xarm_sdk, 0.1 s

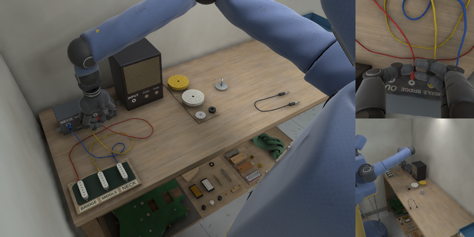R 805 159 49, 15 -2 -99, 9 100 -1, 1, tips 0 -14 159, 15 8 159, -15 11 160. Base. Camera 48 430 821, 52 -48 -71, -68 -74 0
arm.set_servo_cartesian([804.5, 159.4, 48.6, -179.4, 8.8, 175.1])
arm.set_gripper_position(5)
arm.move_thumb(0.0, -13.9, 159.2)
arm.move_index(15.2, 8.3, 158.7)
arm.move_middle(-15.2, 10.6, 160.3)
base.move(0.0, 0.0, 0.0)

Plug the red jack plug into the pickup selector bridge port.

arm.set_servo_cartesian([809.1, 159.4, 48.4, -179.4, 8.8, 175.0])
arm.set_gripper_position(0)
arm.move_thumb(0.0, -9.1, 155.9)
arm.move_index(15.2, 7.5, 158.4)
arm.move_middle(-15.2, 5.6, 158.1)
base.move(-0.1, 0.0, 0.0)
